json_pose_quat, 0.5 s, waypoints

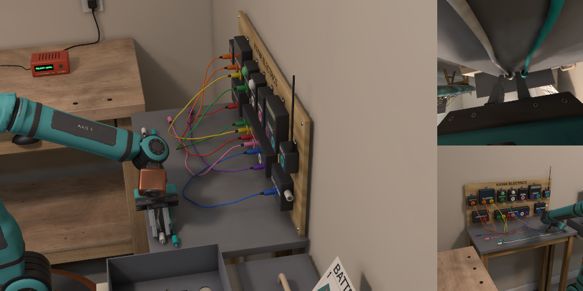R 476 -72 17, 18 -80 -57, 98 22 0, 22. Camera 698 -1391 1088, -4 85 -52, 100 3 -3
{"arm": {"position": [0.476, -0.072, 0.017], "rotation": [0.363, 0.553, 0.692, -0.290], "gripper": 0.022}}

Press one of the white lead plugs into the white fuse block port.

{"arm": {"position": [0.476, -0.071, 0.015], "gripper": 0.000}}
